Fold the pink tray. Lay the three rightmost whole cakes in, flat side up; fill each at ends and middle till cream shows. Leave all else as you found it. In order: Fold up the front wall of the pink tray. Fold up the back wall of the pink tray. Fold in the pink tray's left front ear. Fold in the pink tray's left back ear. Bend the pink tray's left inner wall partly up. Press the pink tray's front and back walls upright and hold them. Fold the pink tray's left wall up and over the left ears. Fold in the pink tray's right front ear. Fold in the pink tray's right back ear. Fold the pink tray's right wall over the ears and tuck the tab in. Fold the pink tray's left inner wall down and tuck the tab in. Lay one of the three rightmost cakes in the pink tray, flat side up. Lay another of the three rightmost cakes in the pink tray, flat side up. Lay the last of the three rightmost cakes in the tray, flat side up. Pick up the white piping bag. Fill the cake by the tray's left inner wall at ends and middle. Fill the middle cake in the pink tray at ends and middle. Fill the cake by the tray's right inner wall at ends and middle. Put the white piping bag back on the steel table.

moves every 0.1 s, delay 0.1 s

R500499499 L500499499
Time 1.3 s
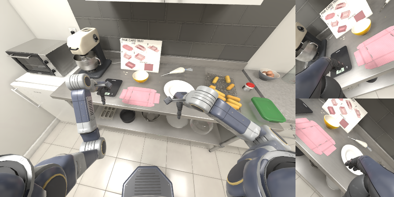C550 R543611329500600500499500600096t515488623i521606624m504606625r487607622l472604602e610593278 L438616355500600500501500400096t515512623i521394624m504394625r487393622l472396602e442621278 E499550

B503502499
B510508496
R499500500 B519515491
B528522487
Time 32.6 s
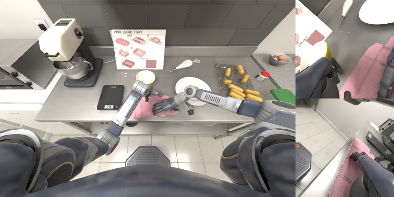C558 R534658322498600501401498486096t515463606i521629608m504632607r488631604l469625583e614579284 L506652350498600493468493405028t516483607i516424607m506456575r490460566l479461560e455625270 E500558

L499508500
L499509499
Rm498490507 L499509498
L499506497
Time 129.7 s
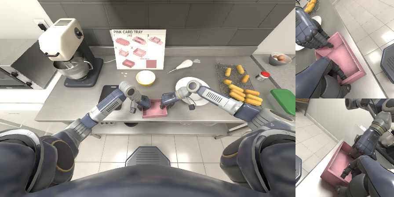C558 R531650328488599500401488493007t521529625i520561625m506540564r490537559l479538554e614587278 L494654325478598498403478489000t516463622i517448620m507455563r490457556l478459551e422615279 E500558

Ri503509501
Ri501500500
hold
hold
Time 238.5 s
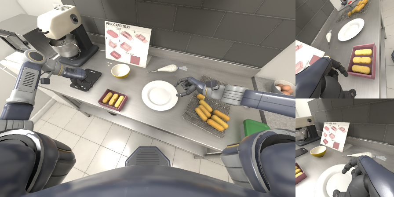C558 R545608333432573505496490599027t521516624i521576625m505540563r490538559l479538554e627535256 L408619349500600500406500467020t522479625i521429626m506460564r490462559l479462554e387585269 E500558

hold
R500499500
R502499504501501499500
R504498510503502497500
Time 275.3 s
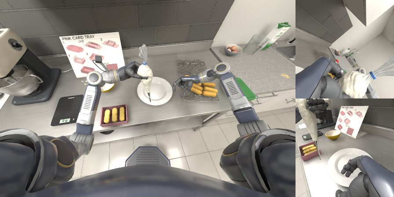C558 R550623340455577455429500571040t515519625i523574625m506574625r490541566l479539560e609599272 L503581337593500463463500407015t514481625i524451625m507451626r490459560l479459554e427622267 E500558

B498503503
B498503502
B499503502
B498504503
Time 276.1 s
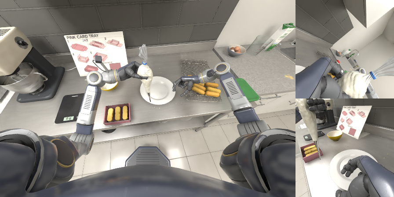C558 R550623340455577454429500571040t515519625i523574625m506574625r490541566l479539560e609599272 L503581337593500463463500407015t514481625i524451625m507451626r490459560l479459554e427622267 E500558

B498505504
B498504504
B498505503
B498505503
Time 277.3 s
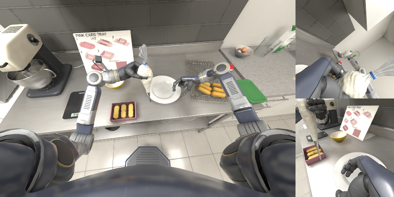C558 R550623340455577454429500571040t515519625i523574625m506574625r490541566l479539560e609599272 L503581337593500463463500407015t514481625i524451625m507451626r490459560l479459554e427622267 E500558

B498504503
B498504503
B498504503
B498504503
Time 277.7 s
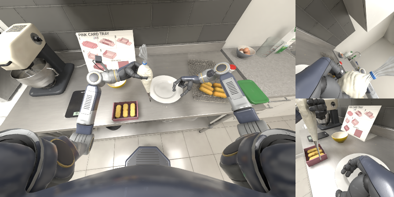C558 R550623340455577454429500571040t515519625i523574625m506574625r490541566l479539560e609599272 L503581337593500463463500407015t514481625i524451625m507451626r490459560l479459554e427622267 E500558

B498503502
B499503502
B499503502
B499503502
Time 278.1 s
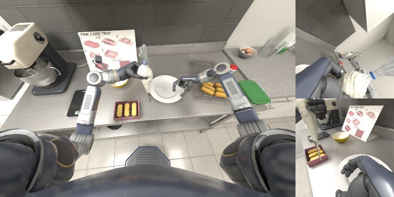C558 R550623340455577455429500571040t515519625i523574625m506574625r490541566l479539560e609599272 L503581337593500463463500407015t514481625i524451625m507451626r490459560l479459554e427622267 E500558

B499502502
B499502502
hold
B499501501
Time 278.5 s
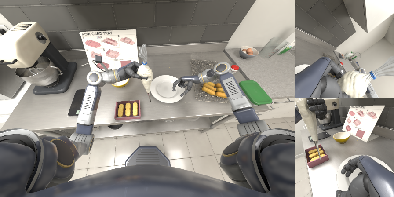C558 R550623340455577454429500571040t515519625i523574625m506574625r490541566l479539560e609599272 L503581337593500463463500407015t514481625i524451625m507451626r490459560l479459554e427622267 E500558

hold
B499501501
hold
B499503502
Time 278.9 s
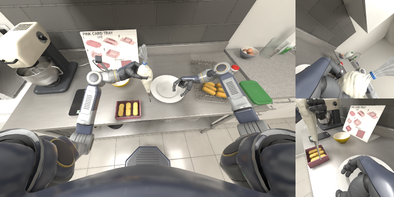C558 R550623340455577454429500571040t515519625i523574625m506574625r490541566l479539560e609599272 L503581337593500463463500407015t514481625i524451625m507451626r490459560l479459554e427622267 E500558

B494513509
B487527519
B481537528
B479541531
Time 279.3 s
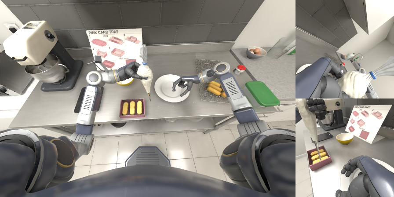C558 R549624339454576454429500571040t515519625i523574625m506574625r490541566l479539560e605599270 L502581337593501462462500407015t514481625i524451625m507451626r490459560l479459554e423622265 E500558

B481538528
B487527519
B495510508
hold
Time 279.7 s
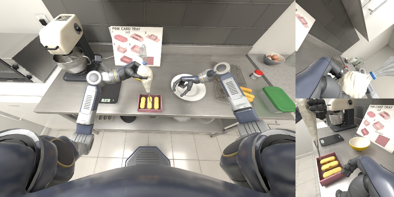C558 R551622340455577455429501571040t515519625i523574625m506574625r490541566l479539560e614599273 L503580338593499463463501407015t514482625i524451625m507451626r490459560l479459554e432622269 E500558

hold
hold
hold
hold
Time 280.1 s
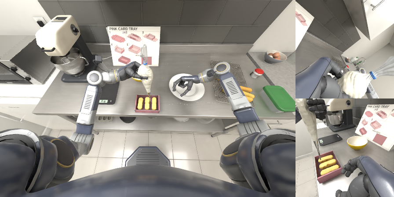C558 R549623340454576454429500571040t515519625i523574625m506574625r490541566l479539560e606599271 L502581337593500462462500407015t514481625i524451625m507451626r490459560l479459554e425622266 E500558

hold
hold
hold
hold
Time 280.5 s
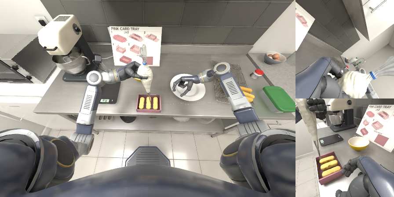C558 R550623340455577455429500571040t515519625i523574625m506574625r490541566l479539560e610599272 L503581337593500463463501407015t514481625i524451625m507451626r490459560l479459554e428622267 E500558

hold
hold
hold
hold
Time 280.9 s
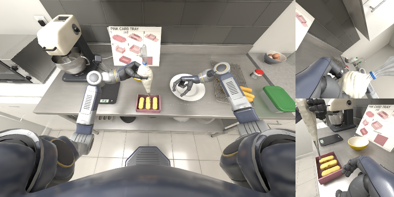C558 R550623340455577455429500571040t515519625i523574625m506574625r490541566l479539560e609599272 L503581337593500462462500407015t514481625i524451625m507451626r490459560l479459554e427622267 E500558

hold
hold
hold
hold
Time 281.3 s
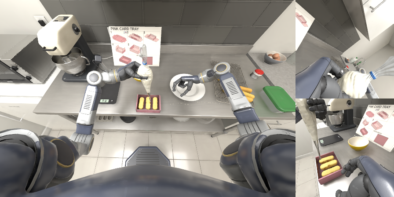C558 R550623340455577454429500571040t515519625i523574625m506574625r490541566l479539560e609599272 L503581337593500463463500407015t514481625i524451625m507451626r490459560l479459554e427622267 E500558

hold
hold
hold
hold
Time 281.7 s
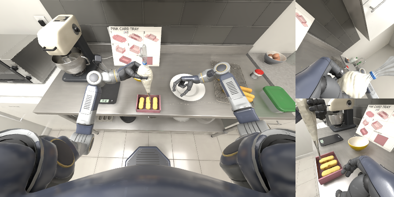C558 R550623340455577454429500571040t515519625i523574625m506574625r490541566l479539560e609599272 L503581337593500463463500407015t514481625i524451625m507451626r490459560l479459554e427622267 E500558

hold
hold
hold
hold
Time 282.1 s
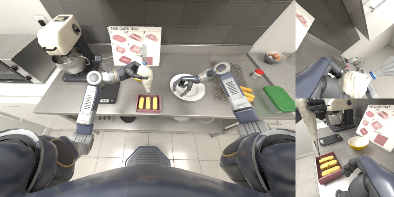C558 R550623340455577454429500571040t515519625i523574625m506574625r490541566l479539560e609599272 L503581337593500463463500407015t514481625i524451625m507451626r490459560l479459554e427622267 E500558

hold
hold
hold
hold
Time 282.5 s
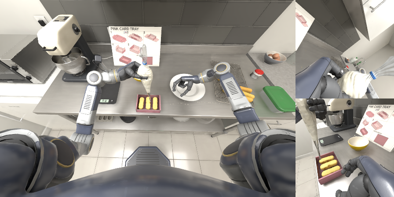C558 R550623340455577454429500571040t515519625i523574625m506574625r490541566l479539560e609599272 L503581337593500463463500407015t514481625i524451625m507451626r490459560l479459554e427622267 E500558

hold
hold
hold
hold
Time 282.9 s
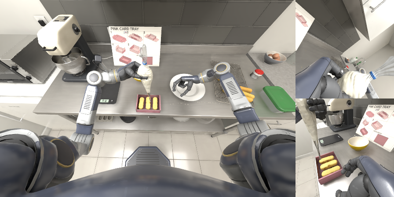C558 R550623340455577454429500571040t515519625i523574625m506574625r490541566l479539560e609599272 L503581337593500463463500407015t514481625i524451625m507451626r490459560l479459554e427622267 E500558

hold
hold
hold
hold
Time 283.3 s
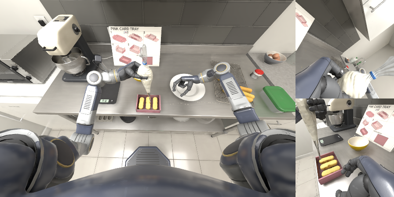C558 R550623340455577454429500571040t515519625i523574625m506574625r490541566l479539560e609599272 L503581337593500463463500407015t514481625i524451625m507451626r490459560l479459554e427622267 E500558

hold
hold
hold
hold
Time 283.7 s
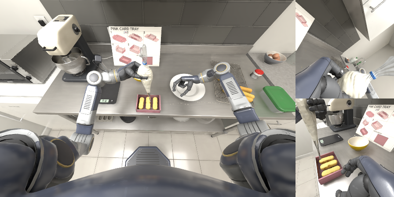C558 R550623340455577454429500571040t515519625i523574625m506574625r490541566l479539560e609599272 L503581337593500463463500407015t514481625i524451625m507451626r490459560l479459554e427622267 E500558

hold
hold
hold
hold
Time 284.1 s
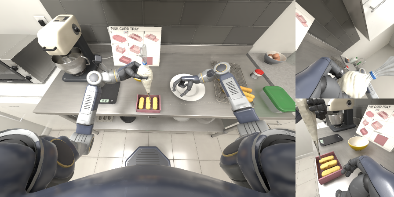C558 R550623340455577454429500571040t515519625i523574625m506574625r490541566l479539560e609599272 L503581337593500463463500407015t514481625i524451625m507451626r490459560l479459554e427622267 E500558

hold
hold
hold
hold
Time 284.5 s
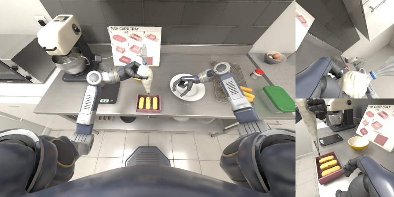C558 R550623340455577454429500571040t515519625i523574625m506574625r490541566l479539560e609599272 L503581337593500463463500407015t514481625i524451625m507451626r490459560l479459554e427622267 E500558

hold
hold
hold
hold
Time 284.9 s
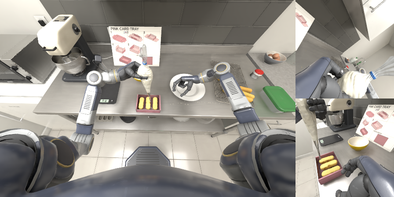C558 R550623340455577454429500571040t515519625i523574625m506574625r490541566l479539560e609599272 L503581337593500463463500407015t514481625i524451625m507451626r490459560l479459554e427622267 E500558

hold
hold
hold
hold
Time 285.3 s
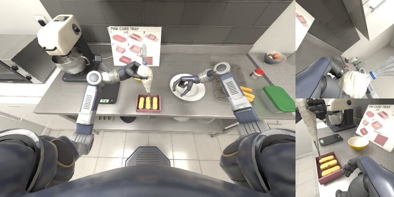C558 R550623340455577454429500571040t515519625i523574625m506574625r490541566l479539560e609599272 L503581337593500463463500407015t514481625i524451625m507451626r490459560l479459554e427622267 E500558

hold
hold
hold
hold
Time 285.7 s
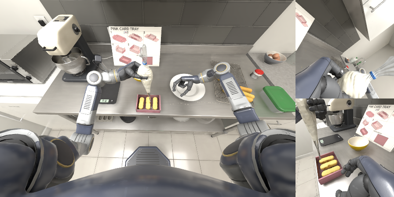C558 R550623340455577454429500571040t515519625i523574625m506574625r490541566l479539560e609599272 L503581337593500463463500407015t514481625i524451625m507451626r490459560l479459554e427622267 E500558

hold
hold
hold
hold
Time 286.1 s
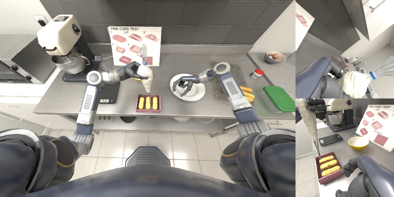C558 R550623340455577454429500571040t515519625i523574625m506574625r490541566l479539560e609599272 L503581337593500463463500407015t514481625i524451625m507451626r490459560l479459554e427622267 E500558

Lr499500500
hold
hold
R489500501t500505500i500495500m500495500 L498501501501500501500
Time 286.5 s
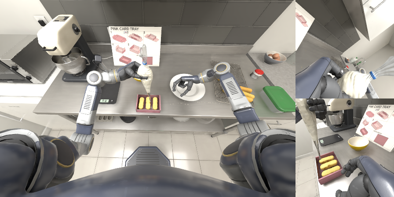C558 R550623340455577454429500571040t515519625i523574625m506574625r490541566l479539560e609599272 L503581337593500463463500407015t514481625i524451625m507451626r490459560l479459554e427622267 E500558

R477502504t501510498i500496499m500496499r500500499l500500499 L496503503501500502500
R461504509t500504500i500498500m500497500r500499500l501500500 L494505506502500504500
R448505512t500508498i500496499m500497499r500500499l500500499e484501523 L492507509503500505500
R442505513t501517495i499491498m500492497r500500497l500500498e482499527 L492508510504500505500
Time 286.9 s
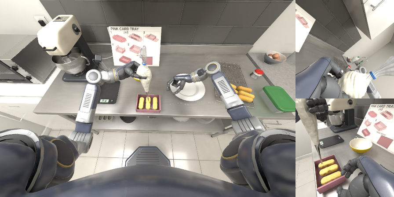C558 R537624343455576454429500571029t516526624i523570625m506570625r490540566l479539559e605600276 L501583340593505463462501407015t514481625i524451625m507451626r490459560l479460554e425621268 E500558

R443505513t500502500i500499500m500499500r499500500l500501500e478499528 L492508509504500505500
R444505513t499492502i501503501r500500501l500500501e475498528 L493508509503500506500
R446504512t499488503r500500502e474497527 L493508509503500506500
R457504509e478497521 L495506506503500504500
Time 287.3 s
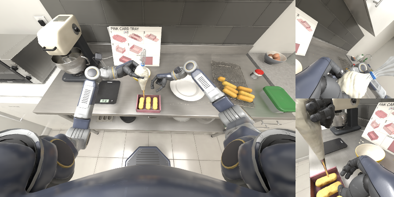C558 R512627349455576454429501570025t515528624i524568625m506568625r490540566l479539559e596599288 L498587344592515463462503408015t514481625i524451625m507451626r490459560l479460554e423618272 E500558

R472502507 L497504504502499502500
R487500503 L499501501
L500500499500500501500
hold
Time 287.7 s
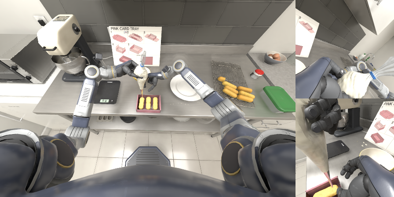C558 R502628352455577454429500571029t515525624i524569625m506569625r490540566l478539559e589598295 L497589346591518464463504407015t514481625i524451625m507451626r490459560l479460554e423618273 E500558

hold
hold
hold
hold
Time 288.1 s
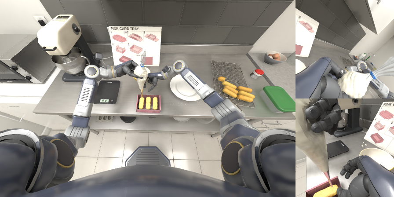C558 R502628352455577454429500571029t515525624i524569625m506569625r490540566l478539559e589598295 L497589346591519464462504407015t514481625i524451625m507451626r490459560l479460554e422617273 E500558

R500499499
hold
hold
hold
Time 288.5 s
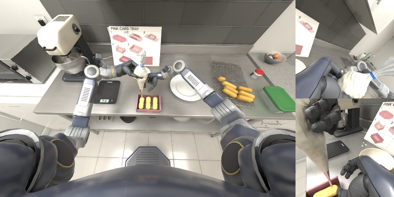C558 R502628352455577454429500571029t515525624i524569625m506569625r490540566l478539559e589598295 L497589346591519464462504407015t514481625i524451625m507451626r490459560l479460554e422617273 E500558

hold
hold
hold
hold
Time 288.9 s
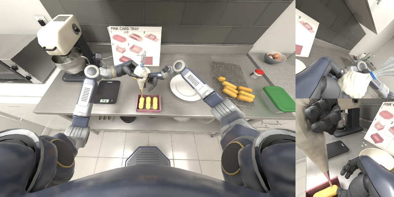C558 R502628352455577454429500571029t515525624i524569625m506569625r490540566l478539559e589598295 L497589346591519464462504407015t514481625i524451625m507451626r490459560l479460554e422617273 E500558

R496502494t500505500i500496500m500496500
R491504490
R488506487t500505500i500496500m501496500
R487507485t500504500i500496500m501496500
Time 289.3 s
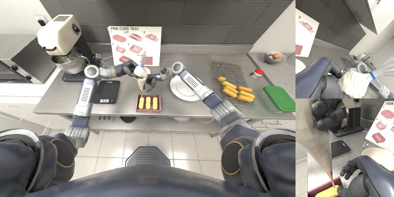C558 R499629350455577455429500571022t515529624i524566625m506565625r490540566l478539559e589599294 L497589346591519464462504407015t514481625i524451625m507451626r490459560l479460554e422617273 E500558

R488506486t500504500i500496500m500496500
R490505488t500504500i500496500m500496500
Rt500504500i500496500m500496500
R499500497t500504500i500496500m500496500
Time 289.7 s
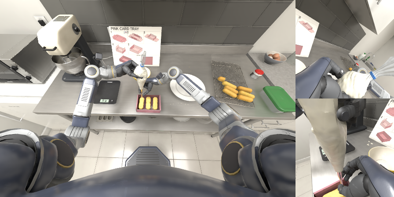C558 R494632344455577454429500571012t515533624i524561625m506561625r490540566l478539559e588602292 L497589346591519464462504407015t514481625i524451625m507451626r490459560l479460554e422617273 E500558

Rt500504500i500495500m500496500
Rt501508498i499496499m500497499r500500499
Rt500501500i500498500m500498500r499500500
Rt500508498i499496499m500497499r500500499l501500499
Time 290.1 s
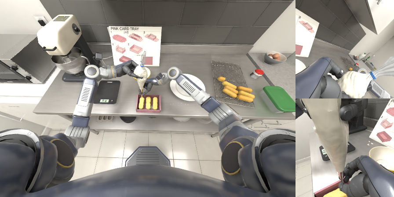C558 R494632344455577455429500571002t516539624i524556625m506556624r490540566l478539559e588602292 L497589347591519464462504407015t514481625i524451625m507451626r490459560l479460554e422617273 E500558

Rt501510496i499494498m499495498r500500497l501500497
Rt501507498i499496499m500497499
Ri499496499m500496499r500500497l501500497
Ri499497499r500500497l501501497
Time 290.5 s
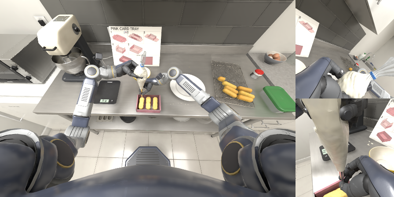C558 R494632344455577454429500571000t515540623i524555625m506556625r490540563l479539557e588603292 L497589347591519464462504407015t514481625i524451625m507451626r490459560l479460554e422617273 E500558

Rt501504499m499497499
Rt501503499i500498499m499499499r500500497l500500498
Rt500502499i500499499r500501498l500501499
R499499499
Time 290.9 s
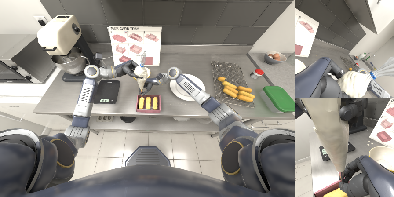C558 R494632344455577455429500571000t515540624i524555625m506555625r490540560l479540554e588603292 L497589346591519464462504407015t514481625i524451625m507451626r490459560l479460554e422617273 E500558

Ri500499500r500501501l500500501
Rt501504499i499498500
Rt501506498i499497499m500497499r499501500l500500499
Rr499501498
